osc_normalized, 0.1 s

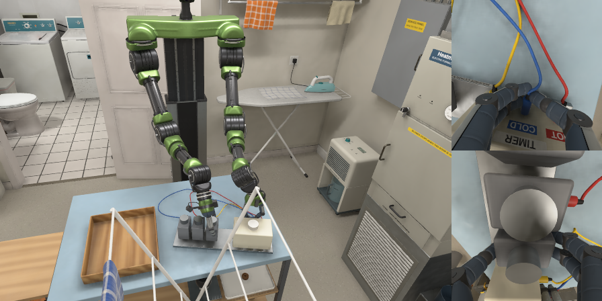R 731 -11 935, 4 22 -98, -99 14 0, 64, tips 0 -44 144, 12 38 146, -12 35 146. L 720 168 916, 7 -11 -99, 19 98 -9, 0, tips 0 12 143, 12 -2 145, -12 -10 146. Base. Camera 1575 -203 1889, -80 23 -55, 25 97 4

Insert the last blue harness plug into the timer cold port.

[0.000, 0.000, 0.000, 0.000, 0.000, 0.000, 0.23, 0.000, 0.000, 0.000, 0.000, 0.000, 0.000, 0.000, 0.000, 0.000, 0.004, -0.002, -0.003, 0.000, 0.000, 0.000, 1.00, 0.000, 0.000, 0.000, 0.000, 0.000, 0.000, 0.000, 0.000, 0.000, 0.000, 0.000, 0.000]
